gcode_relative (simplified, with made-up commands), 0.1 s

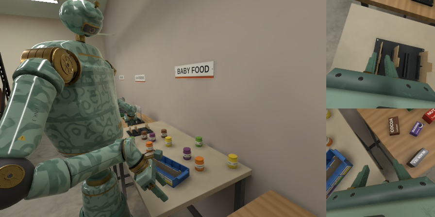R 338 -234 977, 58 2 -82, 2 -100 -1, 64. L 46 672 942, -24 52 -82, 91 42 0, 22. Base. Camera 346 -719 1388, 2 98 -21, 100 -3 -5

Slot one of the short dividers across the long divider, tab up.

T2 G91 G1 X-0.2 Y-0.1 Z-5.8
